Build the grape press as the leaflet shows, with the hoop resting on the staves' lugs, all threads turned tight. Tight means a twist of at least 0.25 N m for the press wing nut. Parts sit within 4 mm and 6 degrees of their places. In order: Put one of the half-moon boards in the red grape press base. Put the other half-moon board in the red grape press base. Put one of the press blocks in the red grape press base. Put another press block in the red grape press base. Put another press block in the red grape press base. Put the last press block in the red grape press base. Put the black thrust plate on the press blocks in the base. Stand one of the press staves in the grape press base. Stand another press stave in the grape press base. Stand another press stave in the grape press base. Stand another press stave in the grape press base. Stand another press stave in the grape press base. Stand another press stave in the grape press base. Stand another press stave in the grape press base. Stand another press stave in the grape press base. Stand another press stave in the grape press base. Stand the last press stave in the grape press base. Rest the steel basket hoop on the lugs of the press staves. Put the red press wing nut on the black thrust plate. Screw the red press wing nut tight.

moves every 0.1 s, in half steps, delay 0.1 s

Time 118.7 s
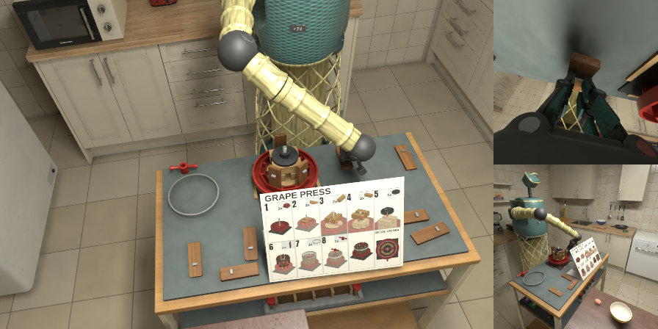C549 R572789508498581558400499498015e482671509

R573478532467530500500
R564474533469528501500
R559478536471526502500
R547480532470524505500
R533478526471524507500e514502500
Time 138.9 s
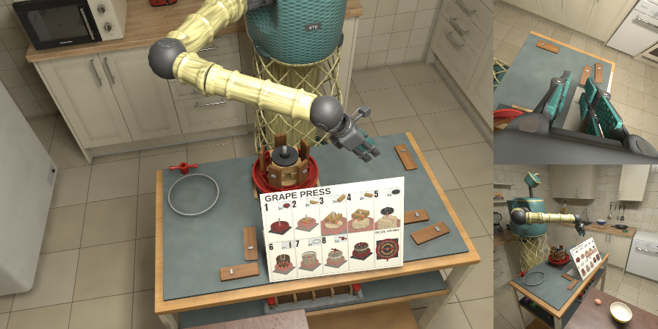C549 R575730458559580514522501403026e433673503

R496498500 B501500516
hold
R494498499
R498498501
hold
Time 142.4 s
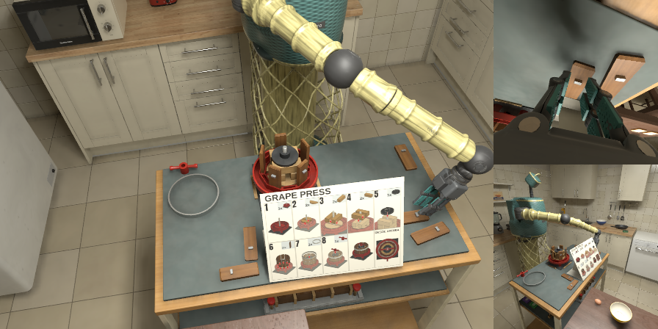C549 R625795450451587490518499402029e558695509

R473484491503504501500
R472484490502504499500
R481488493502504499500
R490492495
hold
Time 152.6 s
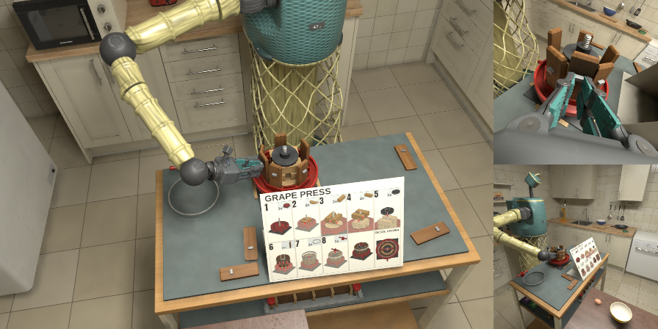C549 R487771479580546540544501410015e380690545

R503520501
hold
R501504502
hold
hold
R503498501
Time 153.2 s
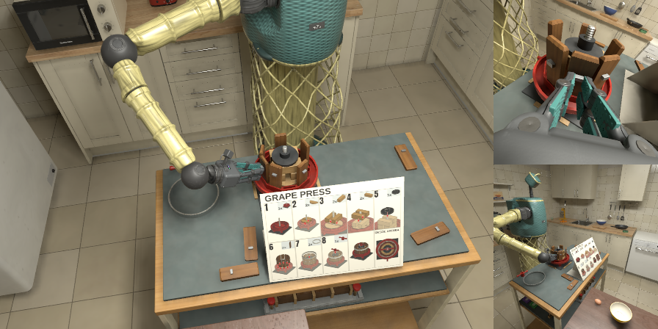C549 R487775479580546540544501410015e381691544

hold
hold
hold
R501500502500500500511
hold
hold
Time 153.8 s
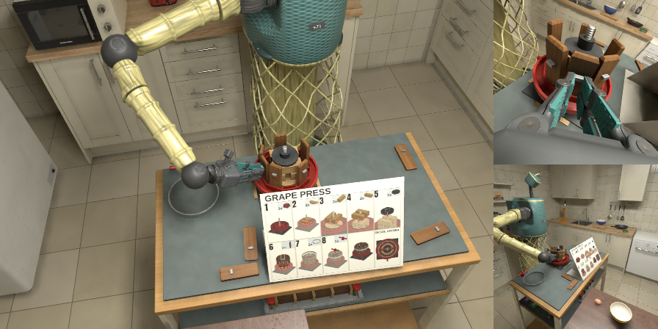C549 R487775479580546540544501410020e381691544

hold
R500498500
R486492490498502501500
R469484474498506504500
R460486459495514510500
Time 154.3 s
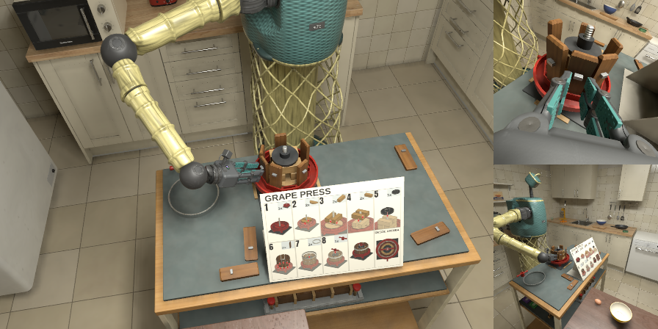C549 R485774478580547538543501410026e381691544

R462494448492522517500
R469500444492528521500
R473502443493530523500
R478502450493530523500
R482502457495530525500
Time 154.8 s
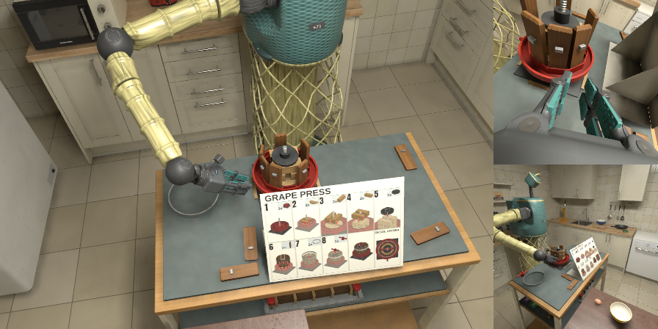C549 R475773463577562518521501402026e378687548

R485502465495528525500
R488500467496528524500
R491500470499530524500
R492500472499530524500
R491500475502528525500
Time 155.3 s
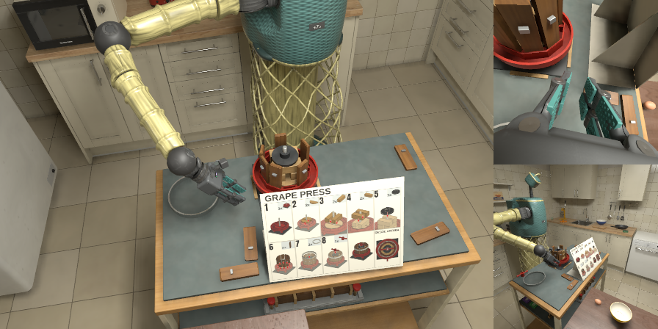C549 R471774454563578497494501400026e377683550

R493500478503528524500e506482491
R495498477503530524500e510482486
R496500479505530523500e516478478
R497498481506528525500e520476473
R495500482508528523500
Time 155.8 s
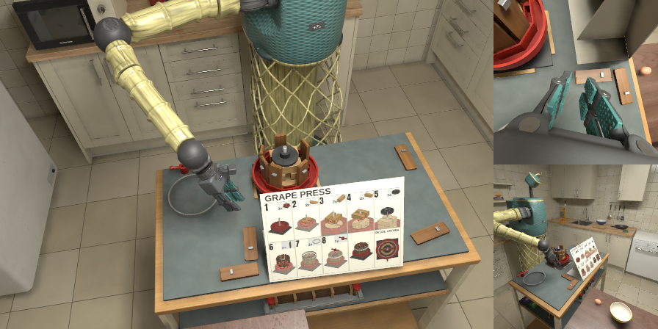C549 R469774448542590486468501405026e379677547

R495500482510530522500
R498498482510530522500
R499500484511530521500
R501500483513528520500
R501502483515528519500
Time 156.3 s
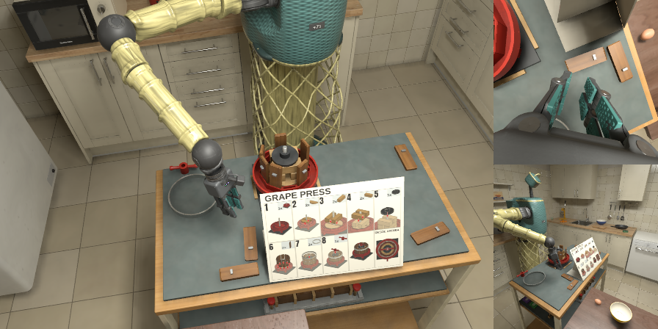C549 R468774443519597487443500418026e387670538

R501502483515528519500
R504502483515528519500
R505502482516528518500e554486451
R507504481518530517500e558494449
R508506483520530516500
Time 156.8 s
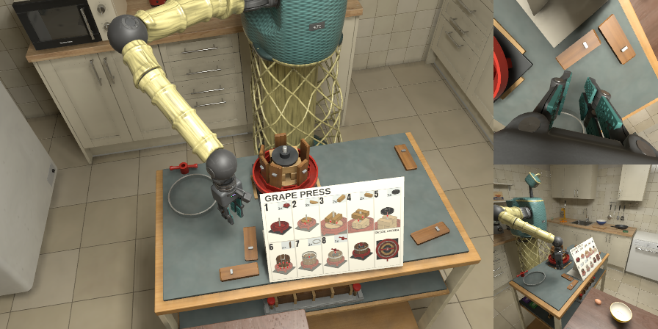C549 R468775438501600499423500436026e400664525

R511508484519528514500
R513508482519528514500
R516510480520528513500
R520512480521528510500
R523514480521528508500
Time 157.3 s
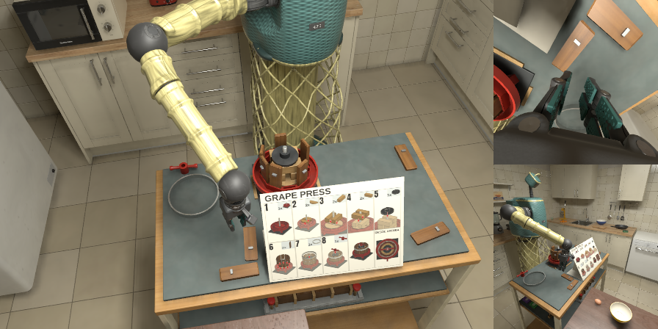C549 R471778432491598519409500459026e417664511

R523516480521528508500e564534459
R525518479521528508500
R528520480523528507500
R528524480522528505500
R524532482519526504500
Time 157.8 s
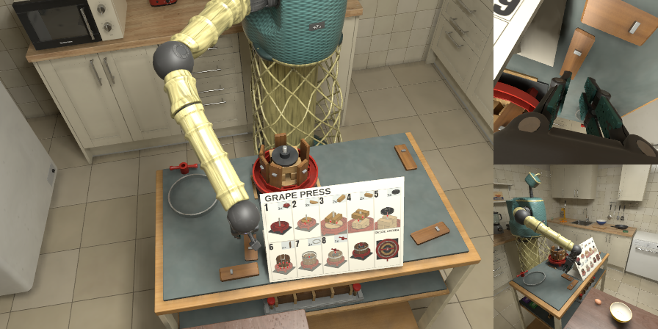C549 R477783426493590542401500484026e435673500

R515536490513516501500
R507536496
R500524500
R501510502498500501500
R501502502
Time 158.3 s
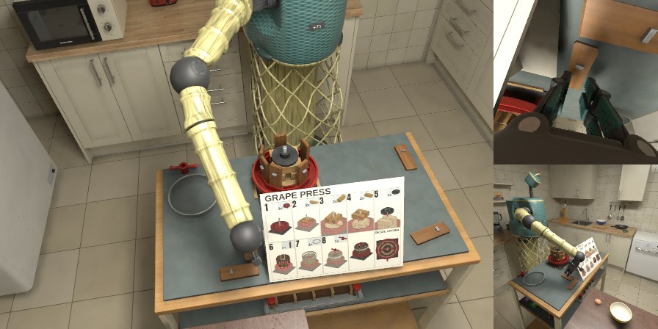C549 R480791424497587550400500494026e445683495

hold
hold
hold
hold
hold
R501498502
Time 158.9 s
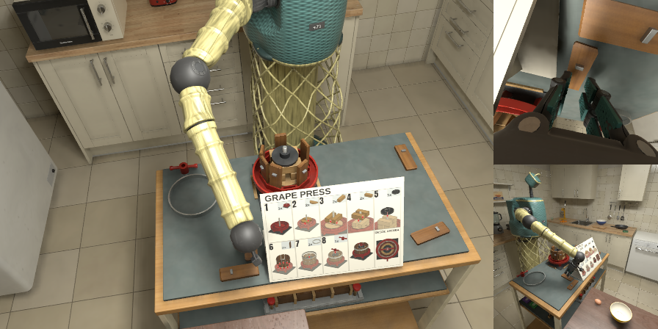C549 R480792424497587549400499494026e446683495

hold
hold
R500514500502500499500
R502528499
R502530499e508528497
R502524499e503522501
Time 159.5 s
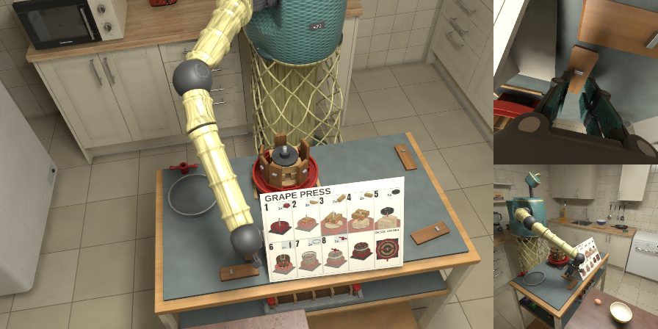C549 R480795424497586550400500494026e447686495

R500512500
hold
R501498502
R501498502500500500482
hold
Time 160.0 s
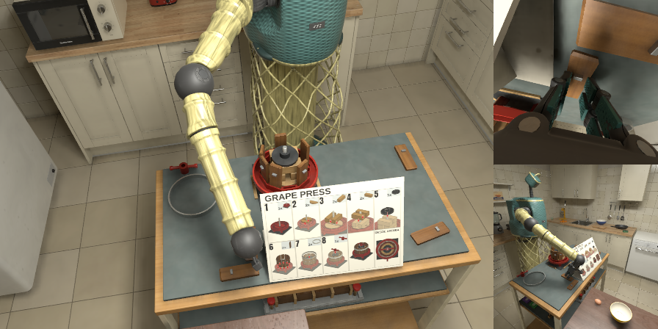C549 R480798424497586550400500494026e447689495

R500500500
hold
hold
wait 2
R499468506497504499500
R497436509493508500500
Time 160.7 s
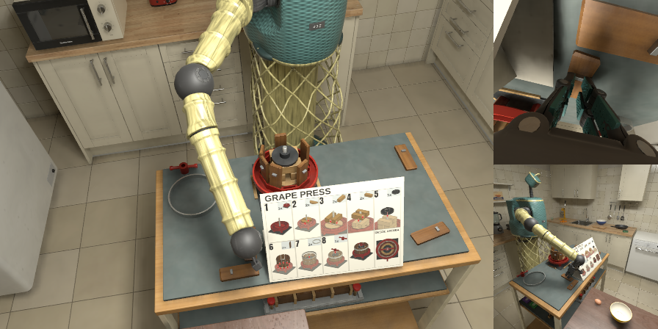C549 R480798424497586550400500494015e447689495

R491408520487514499500e424422530
R484398531484520501500e404412547
R481394533479524501500e401408556
R481394533479526501500e405414563
R485396536481526503500e413426565
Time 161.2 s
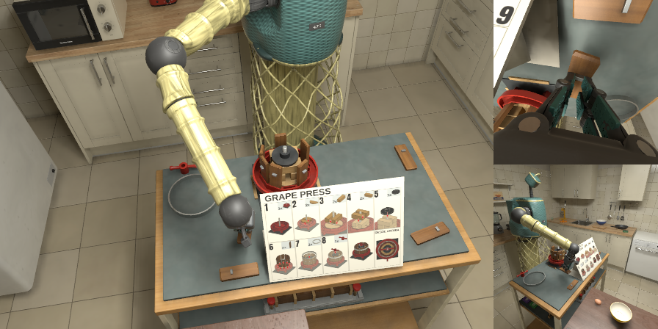C549 R477775430503593538400499509015e427668504

R486396537479526504500e422430567
R494398539480526506500e430436569
R504398543478528507500e439444565
R516408544478528510500e454446558
R529414545478528510500e470446550
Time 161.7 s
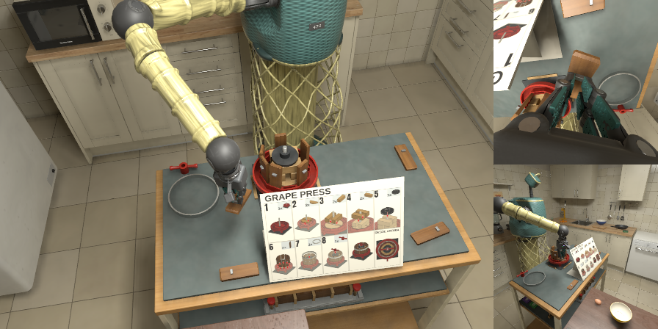C549 R474748440505598517406500534015e406649523

R543422548480528510500e487444539
R554428551480528513500e501444528
R565436553481528515500e519440514
R573444555481528515500e537432505
R579452554484528515500e554428496
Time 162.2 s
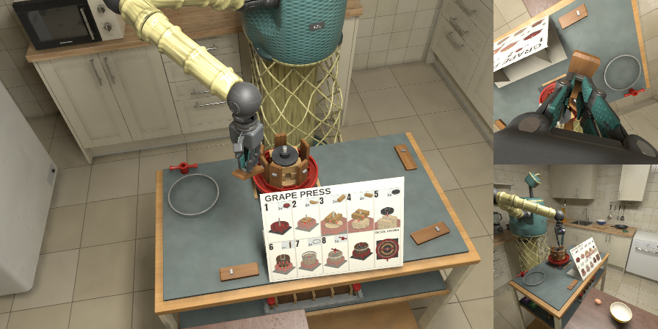C549 R486728453496600496418499557015e404634533

R586456552484528515500e572426490
R590464552484526515500e589424483
R591468553485526517500e601426480
R594476554487528518500e618428477
R592482550487528518500e631434478
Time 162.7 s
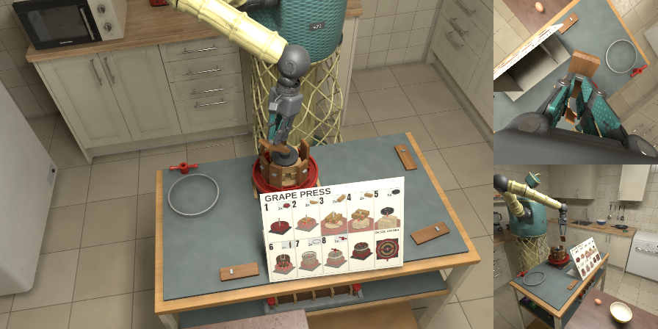C549 R509717467478596483435499576015e424614530

R587490547487528520500e639442480
R580500544488528522500e644456479
R575512540490528521500e645470478
R568522532491528523500e642486478
R559532526492528524500e640502477
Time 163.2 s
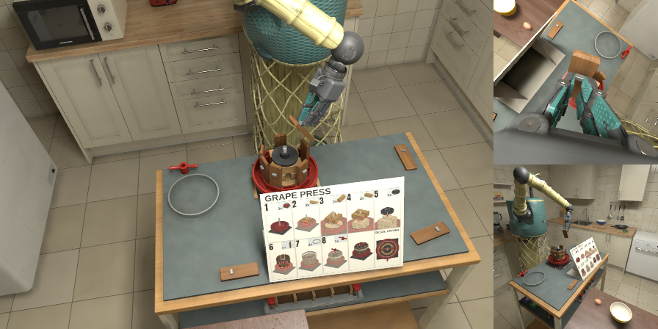C549 R532716479455587481458498591015e462600524

R553544523493528523500e634516476
R542558518493528523500e628532470
R534570512495528525500e622548467
R528582506496528524500e614566463
R523592502498528523500e604580462
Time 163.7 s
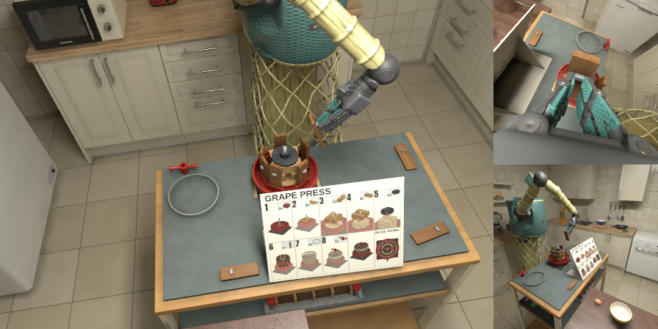C549 R545729485432573491484497599015e498606516

R519594500499526524500e597592462
R516594499499526524500
R513594501501526523500e603590484
R507588503501524521500e600578497
R492562505501514513500e563548502
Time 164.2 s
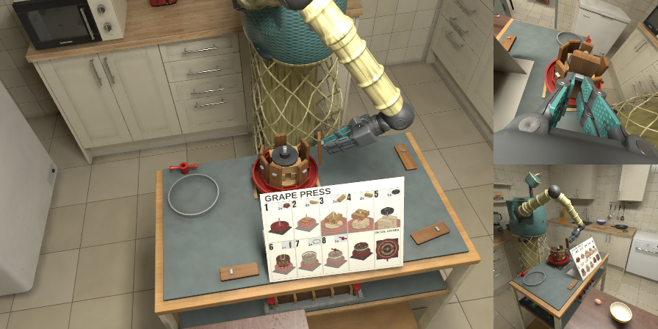C549 R550754485417555511511497599015e526630507

R478532507e521512503
R479510504e509494506
R489502502e514490510
Re520490513
R503500501e520492513
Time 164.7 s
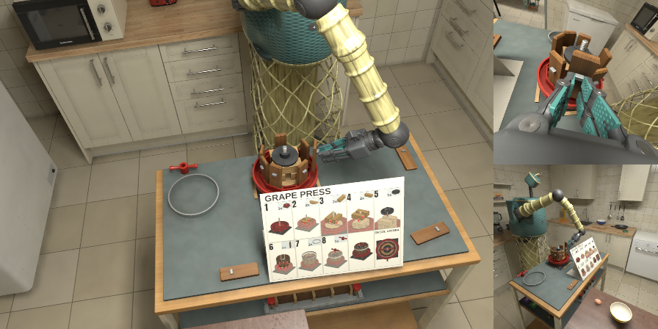C549 R546764486415550517517497598015e535635508

Re513496509
hold
hold
hold
hold
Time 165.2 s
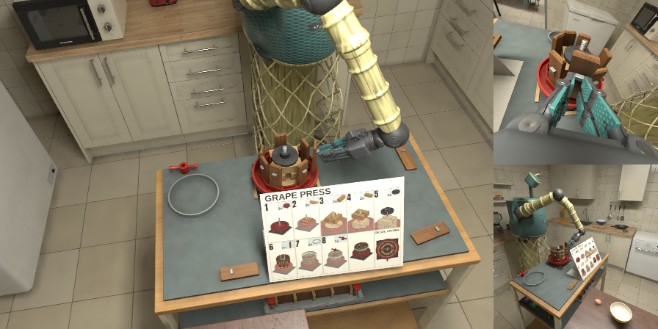C549 R546764486415550517517497598015e538634510

hold
R487506501
R474514500498498501500
R472518501
R478516502497498499500
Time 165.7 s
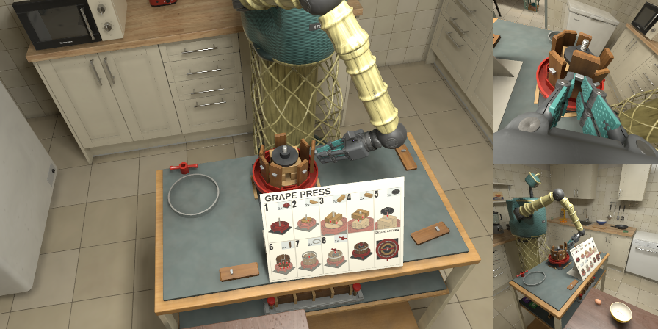C549 R544765486415550516517498599015e538634510

R489516502
R498514501
R503514501e501514494
R503514498e500514493
R502516499e504514495
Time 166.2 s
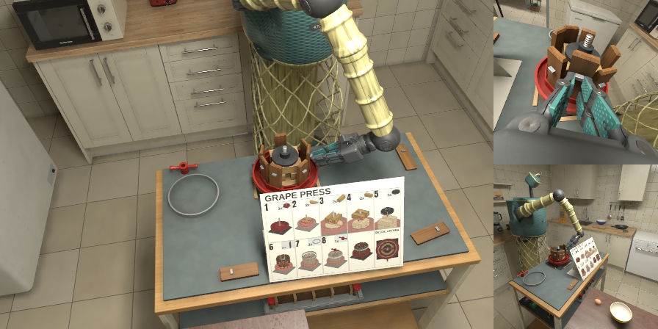C549 R541770486415551514516499599015e538636509

R500516500e505514497
R498520501
R498520501
R500512500
hold
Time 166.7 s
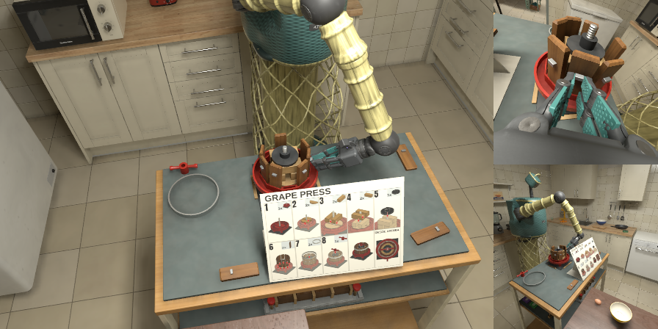C549 R541774486415551515516499599015e539640508

hold
R500500500500500500511
hold
hold
hold
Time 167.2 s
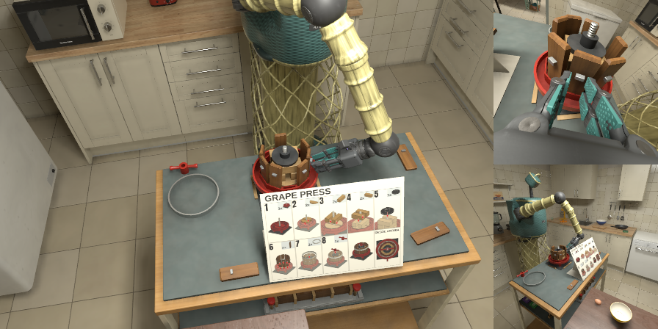C549 R541775486415550515516498599026e539641508

R503498501
R521492499500502496500
R539488498498504489500
R542498502494510480500e502476511
R534512509494516473500e501470513
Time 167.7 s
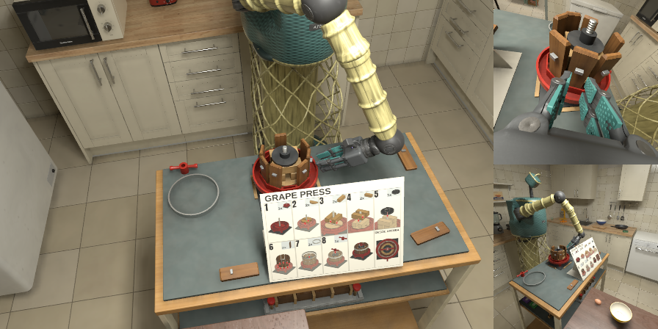C549 R547774486418555516518499598026e540639508

R531518511494518468500e503468515
R530520509491518468500e502464518
R530520509488518467500e500464519
R530520509488518467500e497464518
R530518509488518467500e500466519
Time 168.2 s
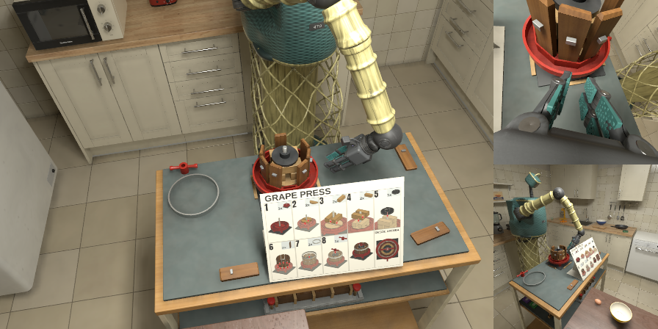C549 R555779488441577522534500594026e541631513

R528518510488518467500e500468519
R528520510487518468500e500470519
R530518509485518469500e502472518
R530518509482518469500e504474517
R527518509482516469500e504478517
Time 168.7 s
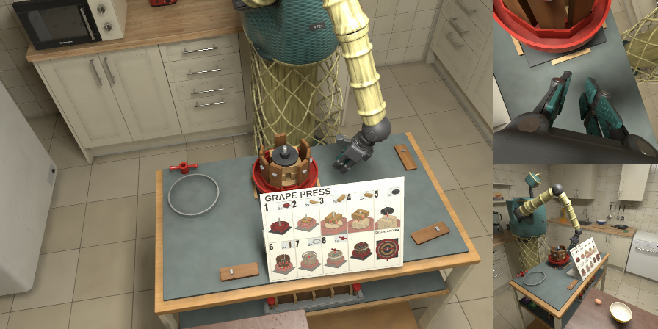C549 R563784491469593518549499587026e542623518

R527518509482516471500e505482516
R528518510482518471500e509486513
R531516511482518471500e511488514
R531514511480518472500e514492515
R529514512478518474500e517494515
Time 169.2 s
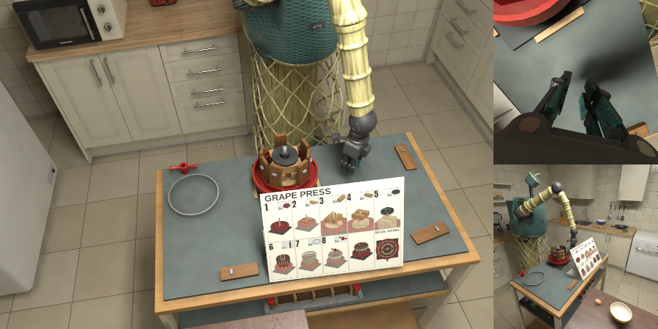C549 R571789493497600503563499578026e545618522

R529514512477518475500e516500511
R531514511477516475500e510504505
R532512513477516475503e501510494
R530508514476518477500e492514484
R527506513474518478500e480520472
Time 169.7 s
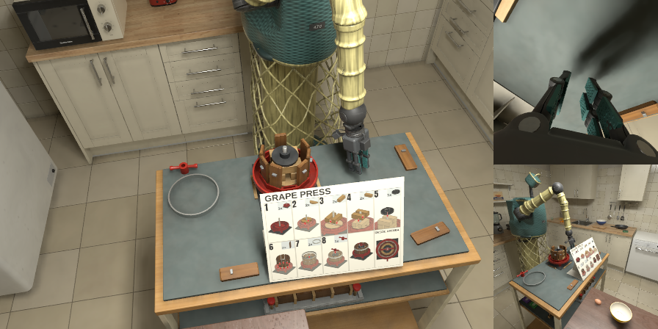C549 R579792496518596480575499567029e548619524

R531506516474518478500e471532462
R534504516474518478500e463542453
R535500518473516480500e459552448
R536496520471516481500e460564445
R538494523469518482500e468576447
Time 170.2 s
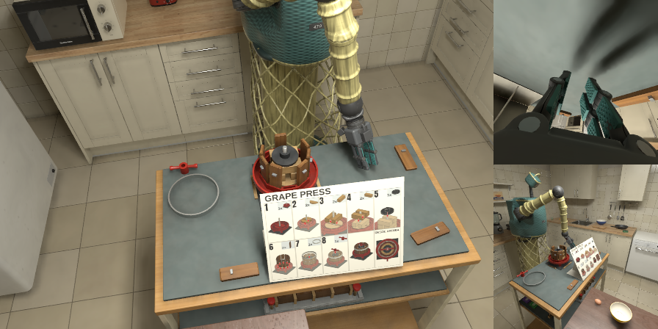C549 R588793500530583453585500553029e541628515

R541494523469518482500e478588450
R546494527469518482500e487600454
R550492530469516484500e500606462
R554490532467516486500e513614473
R558490534467518486500e520620480
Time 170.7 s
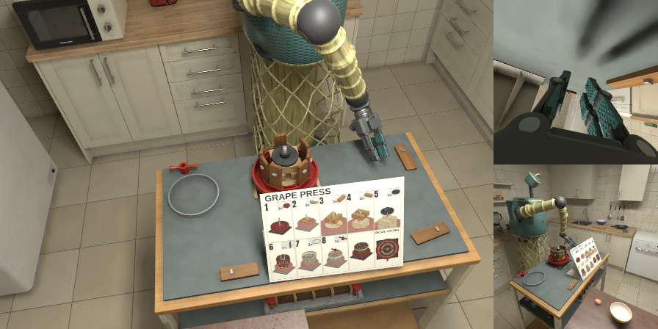C549 R599791507530562427592501539029e536651503

R564490540467518486500e533630493
R567488542466518488500e558610513
R571488545466516488500e577594531
R572488546465516489500
R568496547466516491500e577592546
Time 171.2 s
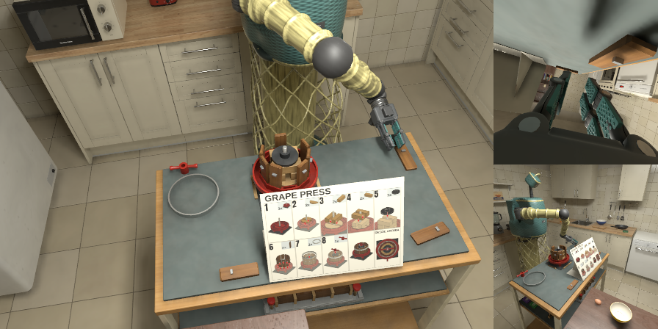C549 R616788517521535409597500523029e548680503

R562506541470514493500e572582549
R537522524482508495500e550552537
R514530510
R501522502
R499510498
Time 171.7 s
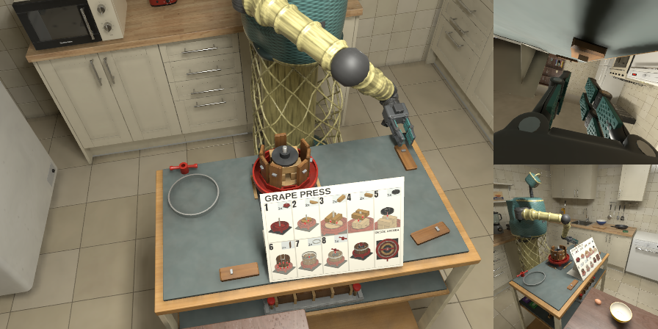C549 R627792524514517402599500514029e563697513

hold
R501502502
hold
hold
hold
hold
